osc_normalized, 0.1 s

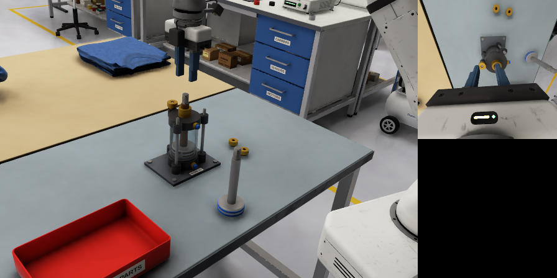R 557 347 240, 0 -1 -100, -93 -37 1, 35. Camera -327 716 611, 77 -39 -50, -41 -91 7

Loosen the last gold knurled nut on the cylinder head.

[0.013, 0.053, -0.091, -0.005, -0.011, -0.222, 0.36]
